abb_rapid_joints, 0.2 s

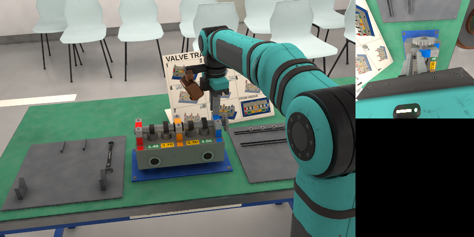R joints -13 0 99 0 80 -94, 647 132 960, 0 0 -100, -96 -29 0, 12. Camera -269 224 1500, 85 3 -53, 0 -100 -5
MoveAbsJ [-12.8,0.4,99.3,-0.2,80.0,-94.0], vmax, fine, tool0;
g_MoveTo 12.4;

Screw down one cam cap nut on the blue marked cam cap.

MoveAbsJ [-12.8,0.4,99.4,-0.3,80.1,-61.0], vmax, fine, tool0;
g_MoveTo 0.4;
